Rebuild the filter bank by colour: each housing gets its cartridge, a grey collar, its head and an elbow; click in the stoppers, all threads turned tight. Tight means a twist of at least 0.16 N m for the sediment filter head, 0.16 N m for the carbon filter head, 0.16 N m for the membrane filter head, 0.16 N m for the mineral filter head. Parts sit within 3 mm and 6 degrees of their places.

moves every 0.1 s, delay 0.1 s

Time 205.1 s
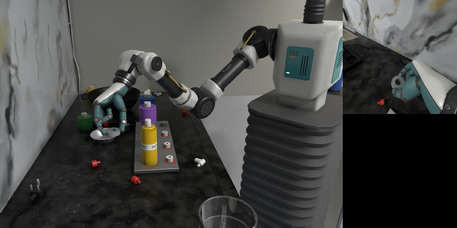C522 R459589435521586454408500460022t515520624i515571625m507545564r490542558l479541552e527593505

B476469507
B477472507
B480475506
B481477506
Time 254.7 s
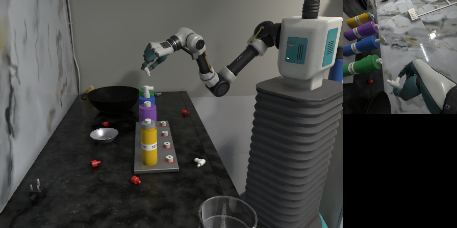C522 R474569540430571498463462415018t515523624i515567625m507545563r490543556l478542551e558602592

R508495469508486524500i503482495
R508496469508487525500
R508500470507488525500
R507506473506490523500
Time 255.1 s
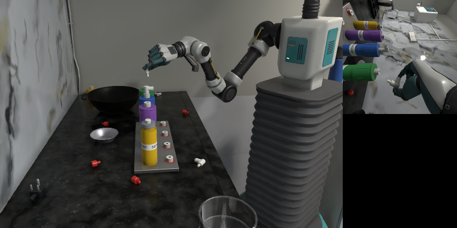C522 R476566528412545489493464407017t515523624i515567625m507545563r490543556l478542551e566607585

R505512480505492517500
R503515489503496510500t501516496i502484495
R501513496501498504500t501510498i502490498
R501508499t500508498i501492498
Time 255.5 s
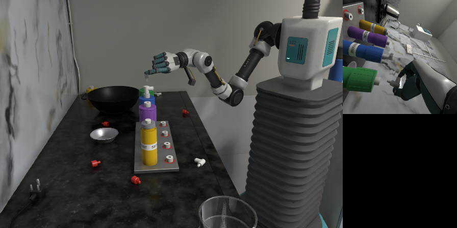C522 R478569519405524482511471405017t515523624i515567625m507545563r490543556l478542551e573611584

Rt501509498
hold
hold
hold
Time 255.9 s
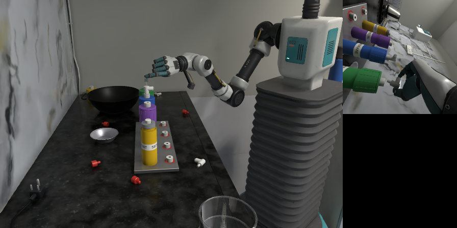C522 R478572519405523481512471405018t515523624i515568625m507545563r490543556l478542551e574612585

hold
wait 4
R502499501502500499500
R503500502503499498500
R503501502
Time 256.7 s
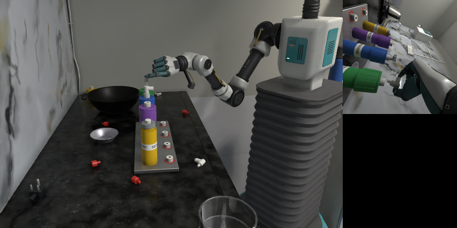C522 R478572519405524481512472405018t515523624i515568625m507545563r490543556l478542551e574612585

R502503501
R501503500
R501502500
R501501501
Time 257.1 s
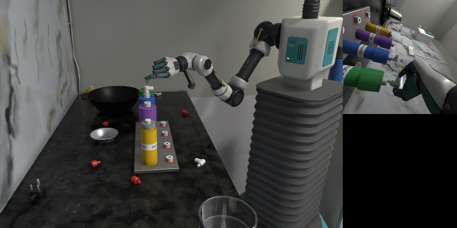C522 R478574520405525481512473404018t515523624i515568625m507545563r490543556l478542551e574612586

R502501502
R501500503t501509498i502490498
R501501504501500500500t501511498i502487497
R501501501506500500500t501512497i503485496
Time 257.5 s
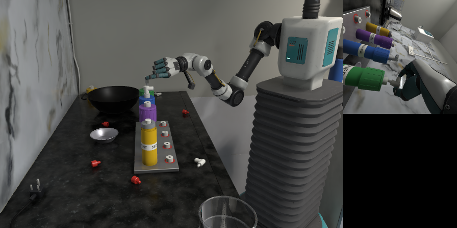C522 R478574520405525481512473404018t514523624i515569625m507545563r490543556l478542551e574612587

R502501497512500501500t500510498i502487497
R502500494515500502500t500512497i503485496
R503501494516500502500t500514497i503483496
R503501494515500501500t500512497i502485496
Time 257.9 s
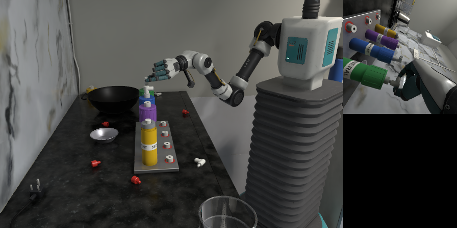C522 R478575519405526485513488402017t515524624i516568625m507545563r490543556l478542551e573611583

R502501495513500501500t499507499i500490498
R501500500t500507499
R501499504i501491498
hold
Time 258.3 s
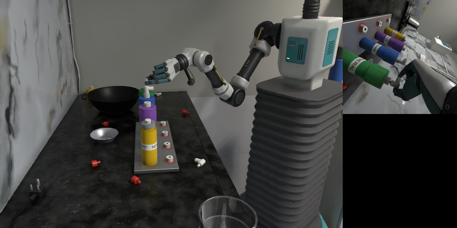C522 R478576518404527488513502401018t514523624i514568626m507545563r490543556l478542551e573609577

Rt500508498i502489497
Rt500509498i503486497
Rt500511498i503484496
Rt500513497i503482495
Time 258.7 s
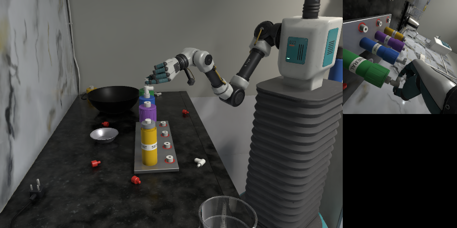C522 R478576519404527488513502401017t515524624i515569626m507545563r490543556l478542551e573610579

R501499502501501500500t500514496i503480494
Rt500516496i503478494
Ri503479494
hold
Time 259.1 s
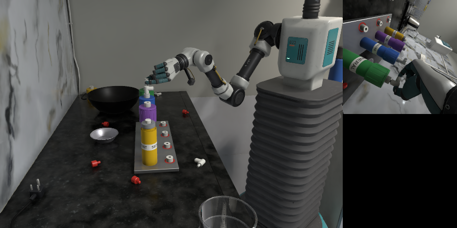C522 R478576519404527489512503401016t515525624i515569626m507545563r490543556l478542551e573610578

R502499500t500508499i502489498
R502499497t500499500i500499500
R502499496t500498500i500502500
R501497497t500496500i500504500
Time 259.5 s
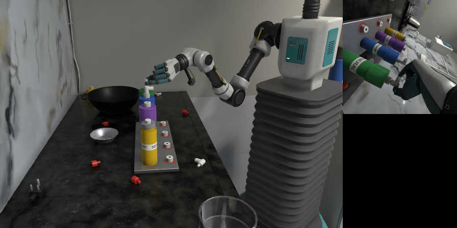C522 R478577519404527489512503401018t515524624i515570626m507545563r490543556l478542551e573610578

R502494498t500493500i500507500m500499503r500499502l500499501
R502489499t500494500m500499506r500497503l500499503
R502486501i500503499m500500506r500499505l500499503
R501486504t500499500m500500506r500499503l501499506
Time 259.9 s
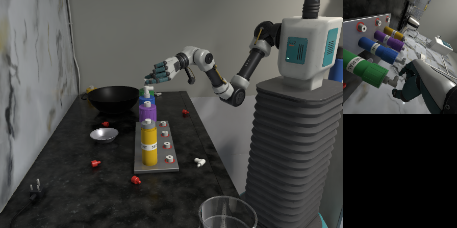C522 R478574518404527489512503401028t515517624i515577626m507544567r490541558l478541553e573609576

R501490511m500500505r500500502
R500494520m500500504r500500502l501499504
R500498524r500500502
R500499521i500499500r500500502
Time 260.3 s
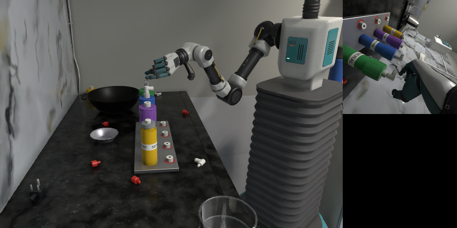C522 R478572524404527489512503401028t515517624i515577625m507544573r490541562l479539558e570608580

R500500514r500500502l500500501
R501502506r500500502
R502507501r500500502
R502512499
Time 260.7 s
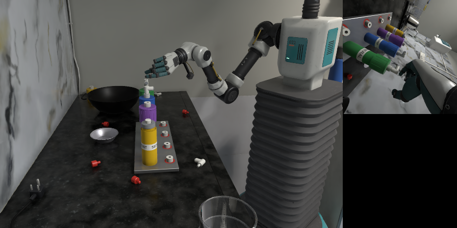C522 R477573529404527489512503401028t515517624i515576625m507544574r490541565l479539560e568609588

R501514499
R501518500i501501501
R501521499
R500522499i502500501
